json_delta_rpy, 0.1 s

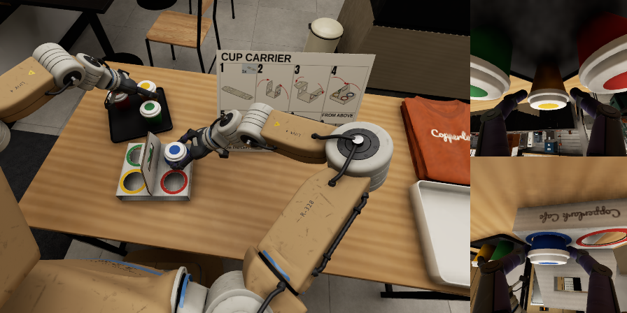R 424 -112 59, 12 71 -69, -99 17 0, 55, tips 0 -36 146, 0 35 146. L 666 23 62, 54 -30 -79, 49 87 0, 71, tips 0 44 146, 0 -43 146. Base. Camera 66 -264 678, 49 -3 -87, 0 -100 3

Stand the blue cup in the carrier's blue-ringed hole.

{"right": {"grip": 0.32, "thumb": {"thumb_x": 0.0, "thumb_y": -3.7, "thumb_z": 0.9}, "index": {"index_x": 0.0, "index_y": 5.5, "index_z": 1.7}}, "left": {"grip": 0.51, "thumb": {"thumb_x": 0.0, "thumb_y": -5.3, "thumb_z": 0.0}, "index": {"index_x": 0.0, "index_y": 5.7, "index_z": 0.0}}}
